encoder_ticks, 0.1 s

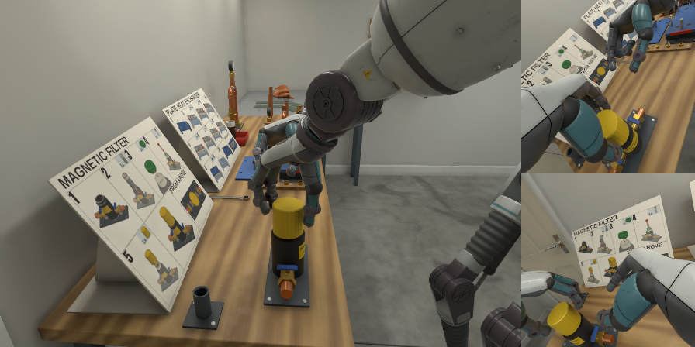R joints 47 51 -36 128 25 -50 103, 677 -108 175, 31 76 -57, 93 -37 0, 24, tips 21 27 153, 22 89 155, 9 54 92. L joints 142 30 -140 106 105 -15 3, 704 34 149, 0 0 -100, -52 86 0, 69, tips 22 -13 153, 30 -102 155, 6 -103 155. Torso joints 464. Base. Camera 900 554 457, -25 -89 -39, -96 28 -3
2586,2630,1638,3501,2328,1479,3217,24,21,27,153,22,89,155,9,54,92,3663,2390,458,3259,3238,1880,2085,69,22,-13,153,30,-102,155,6,-103,155,464,0,0,2048

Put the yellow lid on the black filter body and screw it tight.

2581,2629,1636,3499,2325,1482,3217,24,22,26,153,22,89,155,8,54,93,3708,2333,379,3272,3162,1946,2251,70,22,-13,153,30,-102,155,6,-103,155,467,0,0,2048
